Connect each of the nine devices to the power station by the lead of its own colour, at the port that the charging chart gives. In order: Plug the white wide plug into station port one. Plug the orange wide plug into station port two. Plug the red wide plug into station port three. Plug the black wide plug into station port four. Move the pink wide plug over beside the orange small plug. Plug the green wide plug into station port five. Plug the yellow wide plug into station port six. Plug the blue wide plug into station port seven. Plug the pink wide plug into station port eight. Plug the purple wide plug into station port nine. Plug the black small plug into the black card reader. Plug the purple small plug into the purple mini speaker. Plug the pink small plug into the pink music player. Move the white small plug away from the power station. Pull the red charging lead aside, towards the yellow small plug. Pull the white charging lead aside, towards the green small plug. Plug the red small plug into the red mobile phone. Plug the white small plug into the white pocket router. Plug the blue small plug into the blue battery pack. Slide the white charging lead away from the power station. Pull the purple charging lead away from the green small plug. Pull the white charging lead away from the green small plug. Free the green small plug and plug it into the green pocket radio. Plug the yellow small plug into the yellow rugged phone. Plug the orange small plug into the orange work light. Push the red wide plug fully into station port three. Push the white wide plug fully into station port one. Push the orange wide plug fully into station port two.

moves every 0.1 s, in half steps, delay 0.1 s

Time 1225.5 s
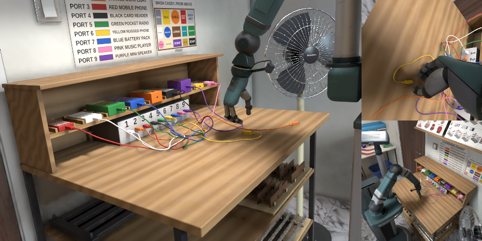C515 R545566501533588535410540483026t515526624i524567626m506568625e597435464

R505494503494574550500
R507492506490572553500
R509494504487570556500
R511496505484566560500
R511498505481562563500
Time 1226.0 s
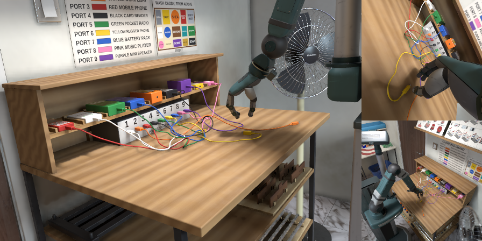C515 R546565501503599513410497544026t515526624i524567626m506568625e602433465

R511500505479560565500
R512504503476554568500
R512506503475550572500
R512508503473546574500
R512512503470540575500
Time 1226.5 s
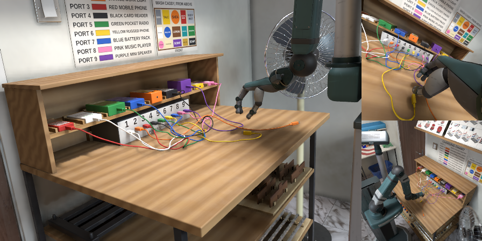C515 R546564502454589504450470581026t515526624i524567626m506568625e597440471

R512514503473530570500
R508514502479522557500
R504512501485512538500
R502506500
hold
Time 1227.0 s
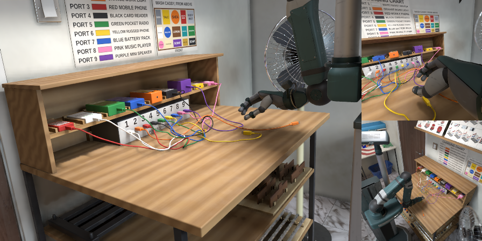C515 R547565502415553504489474596026t515526624i524567626m506568625e587460481

hold
R500502500500500500500
hold
hold
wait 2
B497500500
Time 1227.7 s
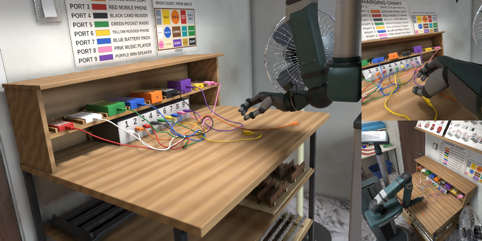C515 R547565502415552504489474596026t515526624i524567626m506568625e587461481

B487500500
B474500500
B460500499
B449500499
B441500499
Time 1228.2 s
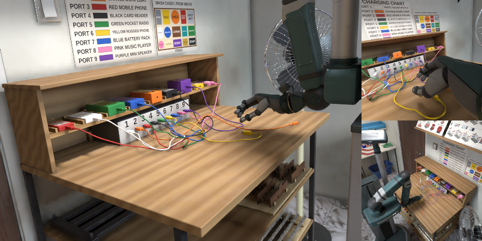C515 R541566495415552504489474596026t515526624i524567626m506568625e581461473

B437500499
B436500498
B440500498
B446500499
B456500499
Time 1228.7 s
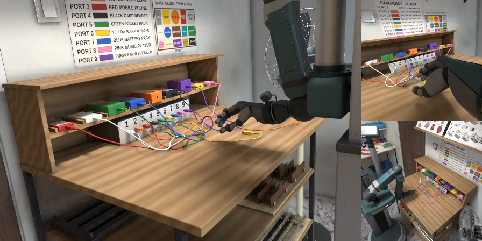C515 R521565468415552505489474596026t515526624i524567626m506568625e559461444

B468500499
B483500500
hold
hold
hold
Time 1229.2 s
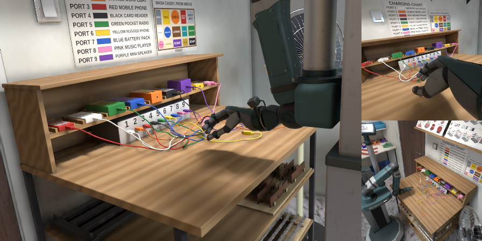C515 R514565459415552505490474596026t515526624i524567626m506568625e554461437

hold
R512500517500506500500
R530500540502512500500
R546500560504518499500
R556500575504522499500
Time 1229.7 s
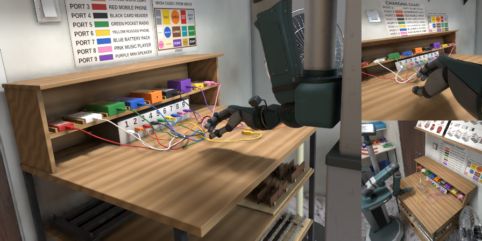C515 R517566463415552509493473596026t515526624i524567626m506568625e556461440

R565500583504524499500
R571500584504524499500
R573500583504524499500
R575500581504524499500
R578500580505524497500
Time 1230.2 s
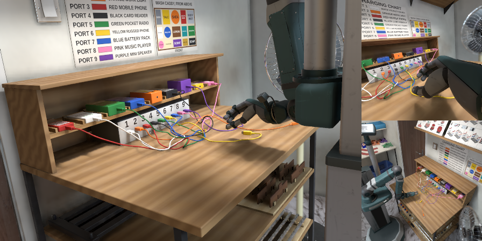C515 R533566484419552527512470594026t515526624i524567626m506568625e568462451

R575500575505522497500
R564500562502520499500
R549500544502514499500
R529498525
R512500509500504500500
